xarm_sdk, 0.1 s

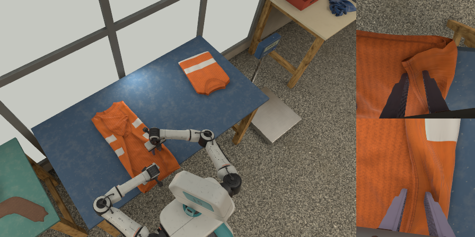R 530 -87 17, 0 -1 -100, 2 -100 1, 35. L 430 67 20, 30 9 -95, -27 96 1, 29. Base. Camera -85 249 1684, 38 -31 -87, -59 -80 3
right.set_servo_cartesian([530.0, -86.8, 17.1, 179.7, -0.2, 1.0])
right.set_gripper_position(233)
left.set_servo_cartesian([430.1, 66.8, 19.7, 179.6, 18.1, -164.2])
left.set_gripper_position(190)
base.move(0.0, 0.0, 0.0)

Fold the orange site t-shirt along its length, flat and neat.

right.set_servo_cartesian([530.7, -89.0, 16.1, 180.2, -0.3, 1.0])
right.set_gripper_position(167)
left.set_servo_cartesian([430.3, 68.9, 18.7, 180.2, 17.9, -164.0])
left.set_gripper_position(162)
